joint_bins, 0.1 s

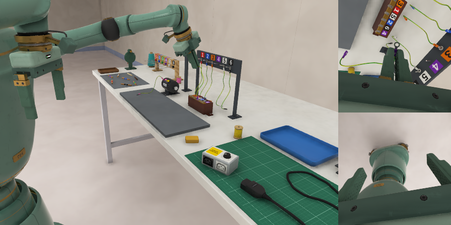R joints 129 41 -83 125 -103 121 -135, 386 -142 215, 0 0 -100, 0 -100 0, 110. L joints 121 37 -96 59 109 -102 14, 719 379 203, 37 25 -90, 54 72 43, 4. Torso joints 200. Base. Camera 719 -647 416, -10 92 -38, 99 10 0

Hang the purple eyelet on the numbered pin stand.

128 128 128 128 128 128 128 255 126 132 129 136 107 138 92 1 128 128 128 128
